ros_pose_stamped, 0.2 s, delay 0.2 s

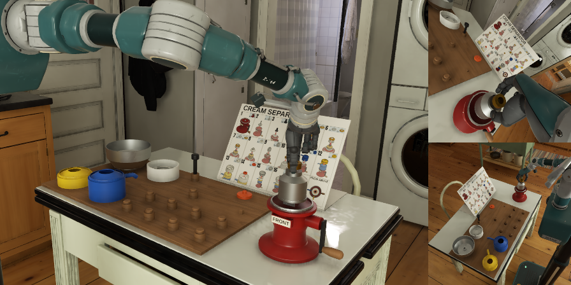R 410 -577 1001, 1 0 -100, 92 39 1, 41, tips 15 19 124, 24 75 126, 7 75 126, -10 40 66, -21 39 60. Camera -517 -962 1329, 80 53 -27, 56 -83 2
pose: {position: {x: 0.4097, y: -0.5772, z: 1.0007}, orientation: {x: 0.551, y: 0.835, z: 0.003, w: 0.002}}
gripper: {position: 0.0415}
thumb: {thumb_x: 0.0145, thumb_y: 0.0187, thumb_z: 0.1242}
index: {index_x: 0.0239, index_y: 0.0749, index_z: 0.1257}
middle: {middle_x: 0.0066, middle_y: 0.0754, middle_z: 0.1255}
ring: {ring_x: -0.0097, ring_y: 0.0401, ring_z: 0.0659}
little: {little_x: -0.0210, little_y: 0.0391, little_z: 0.0598}

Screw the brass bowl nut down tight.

pose: {position: {x: 0.4108, y: -0.5773, z: 1.0029}, orientation: {x: 0.560, y: 0.828, z: 0.004, w: 0.000}}
gripper: {position: 0.0306}
thumb: {thumb_x: 0.0145, thumb_y: 0.0237, thumb_z: 0.1242}
index: {index_x: 0.0239, index_y: 0.0680, index_z: 0.1257}
middle: {middle_x: 0.0066, middle_y: 0.0704, middle_z: 0.1255}
ring: {ring_x: -0.0098, ring_y: 0.0401, ring_z: 0.0660}
little: {little_x: -0.0207, little_y: 0.0391, little_z: 0.0599}
